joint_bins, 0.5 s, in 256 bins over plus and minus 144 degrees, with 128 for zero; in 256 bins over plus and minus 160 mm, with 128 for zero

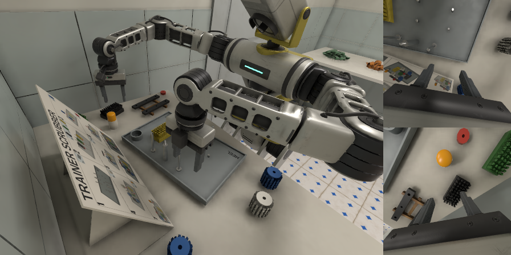R joints 107 63 -112 88 -82 84 -44, 466 -390 87, -1 0 -100, 91 -40 -1, 62. L joints 97 29 -89 97 -83 93 -100, 444 91 136, 0 0 -100, -22 98 0, 62. Torso joints 356. Base. Camera 664 355 511, -51 -60 -61, -79 61 7

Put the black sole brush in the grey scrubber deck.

126 126 126 122 129 124 155 144 127 141 128 124 126 130 111 144 128 128 128 128
